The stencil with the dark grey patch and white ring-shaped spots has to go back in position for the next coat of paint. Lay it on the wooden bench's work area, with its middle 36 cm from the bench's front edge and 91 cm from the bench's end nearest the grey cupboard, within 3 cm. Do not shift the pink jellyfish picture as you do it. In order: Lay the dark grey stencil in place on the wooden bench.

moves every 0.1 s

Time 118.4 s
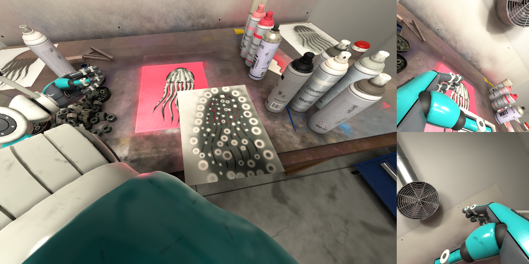C559 R522488300429496570569474568063t510492581i514569582m503570583r492570580l481569568e569532251 L444545313590491542539474412063t510508581i514431582m503430583r492430580l481431568e446580252 E535559

R500499498 L500499498
E510494
E535480
E568460
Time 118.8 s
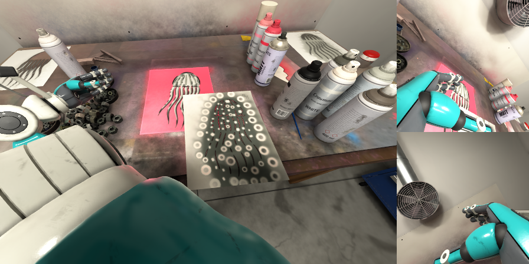C556 R527488297434496575574475563063t510492581i514569582m503570583r492570580l481569568e570532245 L450546316593491535532474409063t510508581i514431582m503430583r492430580l481431568e447581255 E539556

E598442
R500500498 E615432
E615432
E597443
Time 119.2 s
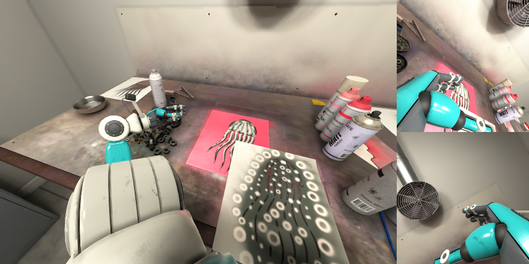C540 R554494275476496597594475523063t510492581i514569582m503570583r492570580l481569568e569538208 L494552326599491489487474404063t510508581i514431582m503430583r492430580l481431568e464587273 E566540

E564462
hold
hold
hold
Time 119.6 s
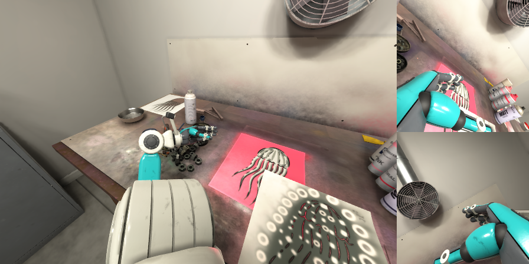C535 R561496265491496600596475507063t510492581i514569582m503570583r492570580l481569568e565540197 L510554325596491473472474408063t510508581i514431582m503430583r492430580l481431568e472589278 E576534

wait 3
E499501
E486506
E459516
E425530
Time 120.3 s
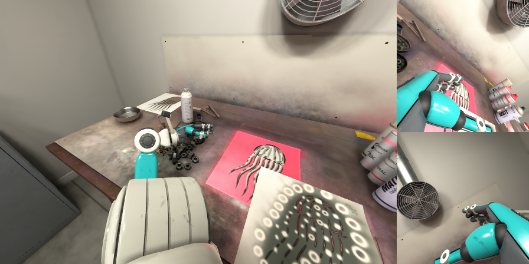C536 R559496268486496599596475512063t510492581i514569582m503570583r492570580l481569568e566540200 L505554326597491479477474406063t510508581i514431582m503430583r492430580l481431568e469588276 E572536

E395542
E378549
E378548
E396541
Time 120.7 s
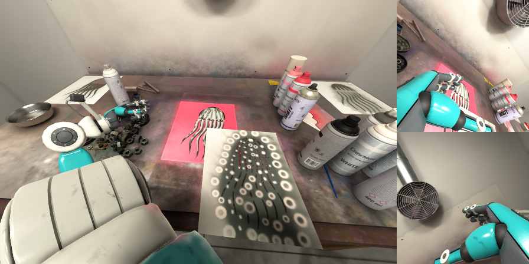C547 R534492292442496582579475555063t510492581i514569582m503570583r492570580l481569568e571536235 L459549318596491526522474406063t510508581i514431582m503430583r492430580l481431568e450584258 E545547

E428528
hold
hold
hold
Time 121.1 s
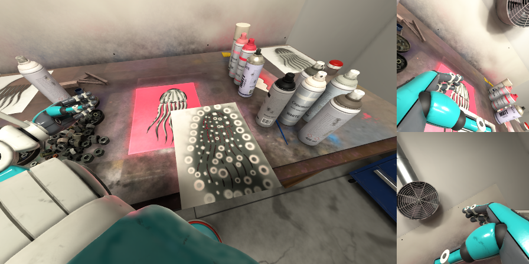C553 R517490300424496565564475573063t510492581i514569582m503570583r492570580l481569568e567534254 L438548307587491548545474414063t510508581i514431582m503430583r492430580l481431568e444582246 E531552

hold
hold
hold
L502499499500501501500t500499500i500501500m500501500r500501500l500501500
L510499502501506504500t500489501i500512501m500512500r500512500l500509504
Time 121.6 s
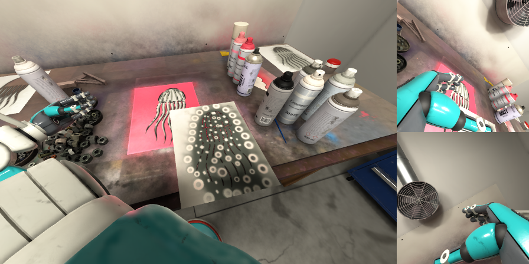C553 R517490300424496565563475573063t510492581i514569582m503570583r492570580l481569568e567534254 L439547307588492547544474414063t510507582i514432582m503431583r492431580l482432568e444582246 E531552

L520499506503513508500t500488503i500507502m500505501r500508500l500505503
L532498509504522513500t500496500i500502500m500503500r500503500l500501501
L542498510505528517500t500498499i500502499m500504499r500504500l500503502
L547500508506532520500t500502499i500501499m500504500r500504500
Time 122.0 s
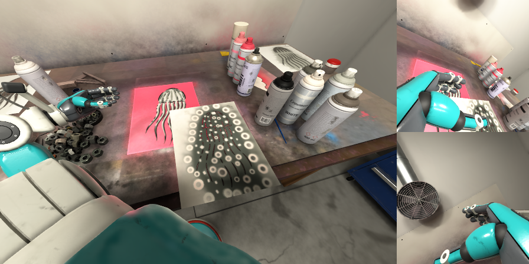C553 R517490300424496565563475573063t510492581i514569582m503570583r492570580l481569568e567534254 L454548310598509516517486402049t510498582i514439583m503439583r492439580l481438571e440580252 E531552

L548502505507533520500t500499499i500502499m500505499
L546505500508534520500t500492500i500503500m500502500
L544507496508534520500t501475497i500512500m500506499
L542509493509534519500t500493500i500505500m500503500
